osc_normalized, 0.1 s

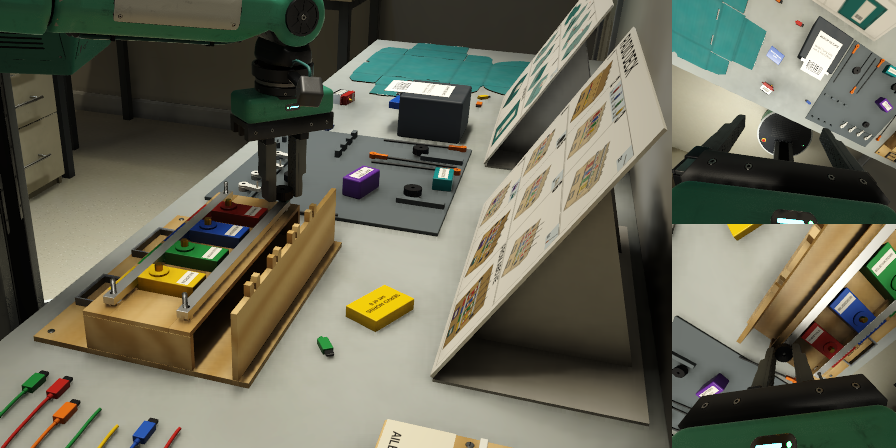R 474 -458 77, 0 0 -100, -85 -53 0, 24. L 563 110 319, 0 0 -100, 0 -100 0, 110. Base. Camera 525 -1298 431, 2 90 -43, 100 0 3

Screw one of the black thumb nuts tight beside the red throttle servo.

[0.001, 0.002, 0.000, 0.002, 0.001, -0.351, 1.00, 0.000, 0.000, 0.000, 0.000, 0.000, 0.000, -1.00, 0.000, 0.000, 0.000]
